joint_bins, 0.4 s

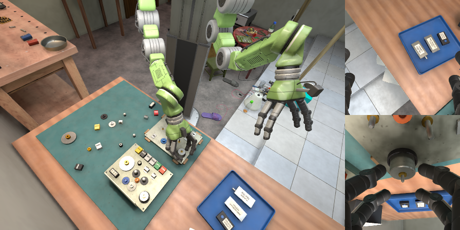R joints -35 18 43 40 33 -82 -85, 595 208 897, 33 43 -84, -79 62 0, 39, tips 18 -28 147, 18 27 147, -18 25 146, -18 -25 146. L joints 31 -17 83 74 41 -124 135, 509 469 1120, 53 36 -77, 56 -83 0, 126, tips 18 74 147, 18 -74 147, -18 -74 147, -18 74 147. Torso joints 716. Base. Camera 886 219 1518, -58 -16 -80, -35 93 8

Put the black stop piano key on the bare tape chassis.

138 124 141 132 131 113 139 78 128 128 128 128 128 128 128 128 128 128 128 128 128 128 128 128 128 128 128 255 128 128 128 128 128 128 128 128 128 128 128 128 128 128 128 128
